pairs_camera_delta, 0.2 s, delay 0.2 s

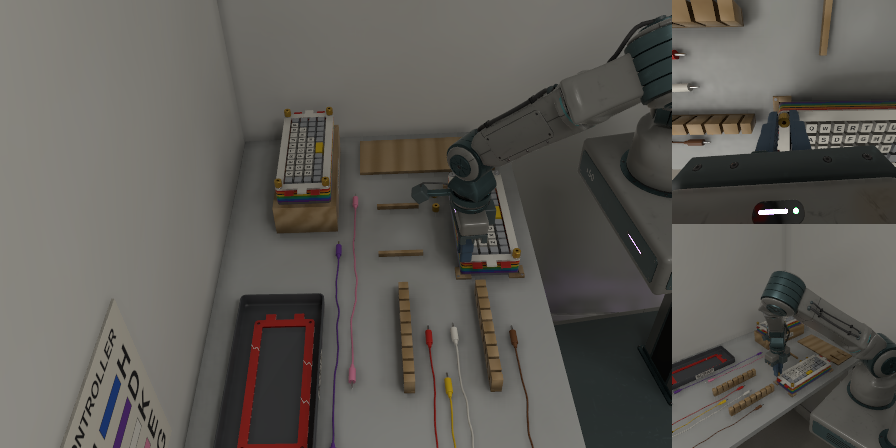R 238 51 1278, 6 73 68, -5 -68 73, 14. Base. Camera 980, -7 -73 -68

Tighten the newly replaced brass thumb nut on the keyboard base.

position x=+0 y=-1 z=+0 rotation rx=+0.3 ry=-1.9 rz=-1.8 grip=+12 | base forward=+0 left=+0 turn_left=+0.0
